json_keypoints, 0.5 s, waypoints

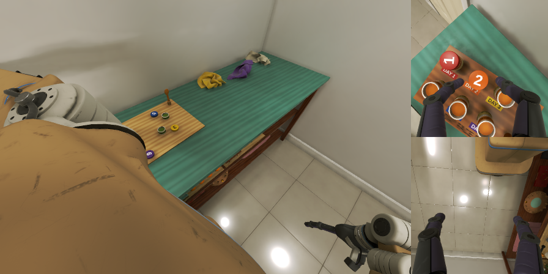R 406 -199 -23, 0 0 -100, 0 100 0, 126, tips 0 -74 146, 0 74 147. L -308 766 96, -26 25 -93, 69 72 0, 60, tips 0 39 146, 0 -38 147. Base. Head 48 51. Camera 66 60 597, 42 47 -78, 74 -67 0
{"right": {"points": [406.6, -199.2, 97.0, 406.4, -272.4, -22.9, 406.4, -126.3, -23.1], "thumb": [0.0, -74.4, 146.1], "index": [0.0, 73.6, 146.7]}, "left": {"points": [-276.7, 735.6, 208.1, -280.3, 794.8, 96.4, -335.6, 737.0, 96.2], "thumb": [0.0, 38.8, 145.8], "index": [0.0, -37.7, 146.5]}, "base": [0.0, 0.0, 0.000], "head": [0.837, 0.890]}

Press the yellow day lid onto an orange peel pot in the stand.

{"right": {"points": [407.5, -199.2, 96.5, 407.3, -272.4, -23.4, 407.3, -126.3, -23.6]}, "left": {"points": [-110.7, 678.2, 243.3, -109.3, 736.5, 130.7, -168.2, 679.9, 130.3], "thumb": [0.0, 39.1, 145.9], "index": [0.0, -39.9, 146.4]}, "base": [0.0, 0.1, 0.000], "head": [0.836, 0.890]}
